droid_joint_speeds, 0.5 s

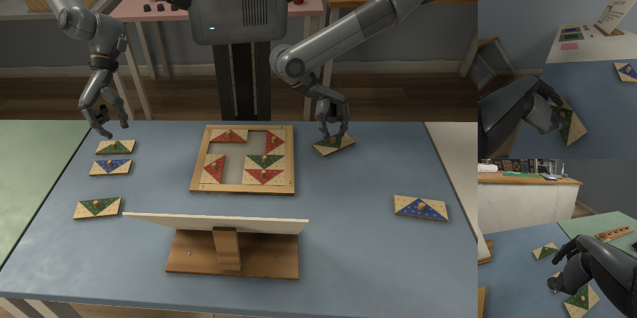R joints 115 119 -121 135 -120 56 -71, 465 -305 131, 30 36 -88, 63 -77 -10, 15, tips 17 24 124, 25 68 125, 6 44 74, -13 40 66. L joints 82 66 -95 125 -116 104 15, 419 230 40, 45 8 -89, 30 -95 7, 11, tips 17 -27 124, 25 -66 126, 6 -44 74, -13 -40 67. Torso joints 625. Camera 1103 20 620, -72 -4 -69, 1 100 -7

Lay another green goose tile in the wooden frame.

[0.00, 0.00, 0.00, 0.00, 0.00, 0.00, 0.00, 0.84, 0.000, 0.000, 0.000, 0.000, 0.000, 0.000, 0.000, 0.000, 0.000, 0.000, 0.000, 0.000, -0.05, -0.05, -0.03, -0.04, -0.06, -0.03, 0.03, 1.00, 0.000, -0.005, -0.001, -0.001, 0.010, -0.001, 0.000, 0.000, 0.000, 0.000, 0.000, 0.000, 0.000]
